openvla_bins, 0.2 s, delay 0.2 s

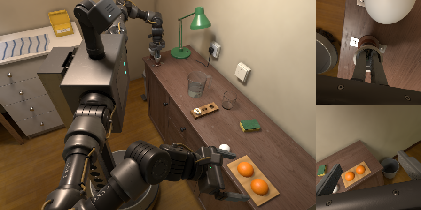R 219 196 585, 91 27 32, 3 73 -69, 110. L -3 -374 1610, 1 69 72, 90 -33 30, 10. Base. Camera 984, -1 -69 -72

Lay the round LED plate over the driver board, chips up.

128 128 128 128 128 128 255 128 124 124 128 128 128 24 128 128 128
